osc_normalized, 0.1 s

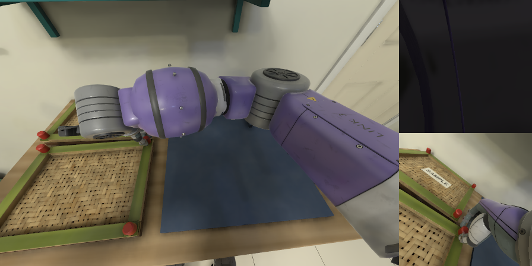R 463 141 51, 0 0 -100, 100 0 0, 15, tips 14 30 124, 24 60 125, 6 61 125, -10 43 55. L 200 484 138, 23 -26 -94, -62 71 -34, 92, tips 15 7 125, 21 -100 126, 4 -100 125, -12 -101 122. Base. Head -5 50. Camera 189 -7 385, 64 -6 -77, -9 -100 0

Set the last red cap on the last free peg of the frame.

[0.000, 0.000, 0.000, 0.000, 0.000, 0.000, 0.65, 0.000, 0.000, 0.000, 0.001, 0.011, 0.000, 0.000, 0.011, 0.000, 0.000, 0.000, 0.000, 0.000, 0.000, 0.000, 0.000, 0.000, 0.000, -0.92, 0.000, 0.000, 0.000, 0.000, 0.000, 0.000, 0.000, 0.000, 0.000, 0.000, 0.000, 0.000, 0.000, 0.000, 0.000, 0.000, 0.000]
